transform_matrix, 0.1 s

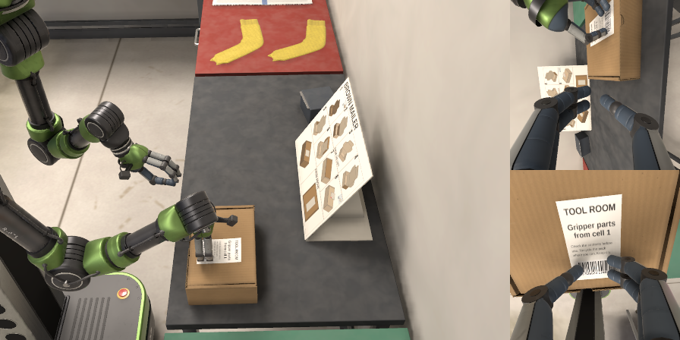R 528 -128 96, 0 0 -100, -2 -100 0, 34, tips 0 -26 145, 12 26 147, -12 25 147. L 438 44 176, 83 -24 -50, -48 14 -87, 13, tips 0 16 146, 12 -14 147, -12 -14 146. Base. Camera 634 -901 1151, 2 70 -71, 100 -4 -1
right matrix: 1.000 -0.017 0.000 0.528 -0.017 -1.000 -0.002 -0.128 0.000 0.002 -1.000 0.096; gripper: 0.034; thumb: 0.000 -0.026 0.145; index: 0.012 0.026 0.147; middle: -0.012 0.025 0.147
left matrix: -0.278 -0.480 0.832 0.438 -0.960 0.136 -0.243 0.044 0.003 -0.867 -0.499 0.176; gripper: 0.013; thumb: 0.000 0.016 0.146; index: 0.012 -0.014 0.147; middle: -0.012 -0.014 0.146
base: 0.000 0.000 0.000

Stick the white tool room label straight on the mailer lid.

right matrix: 1.000 -0.018 0.001 0.529 -0.018 -1.000 -0.001 -0.128 0.001 0.001 -1.000 0.094; index: 0.012 0.025 0.147; middle: -0.012 0.026 0.147
left matrix: -0.278 -0.480 0.832 0.438 -0.960 0.136 -0.243 0.044 0.004 -0.867 -0.499 0.176; thumb: 0.000 0.016 0.145
